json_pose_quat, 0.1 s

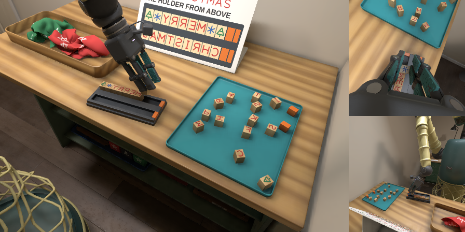R 628 -106 95, 28 -40 -87, -81 -59 1, 23. Base. Camera 395 -594 523, 38 57 -73, 84 -54 1
{"arm": {"position": [0.628, -0.106, 0.095], "rotation": [0.117, 0.864, -0.437, 0.221], "gripper": 0.023}, "base": [0.000, 0.000, 0.000]}

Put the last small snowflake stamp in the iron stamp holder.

{"arm": {"position": [0.629, -0.105, 0.088], "rotation": [0.116, 0.864, -0.438, 0.219], "gripper": 0.017}}
